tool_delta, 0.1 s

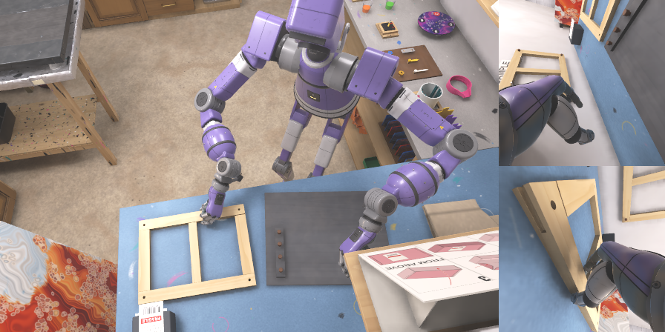R -225 1213 483, -69 72 -10, 15 0 -99, 21, tips 15 21 124, 15 70 125, 7 44 63, -10 42 56. L 281 1063 244, 24 71 -67, 94 0 33, 32, tips 15 -15 124, 15 -79 125, 6 -43 74, -10 -41 66. Base. Camera 1230, -4 87 50, 100 4 0

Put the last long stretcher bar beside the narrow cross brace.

R500504500500500500485t502517497i502484496m500500500r500499500 L500500500500500500501t500500500i500500500m500500500r500500500 B500500500
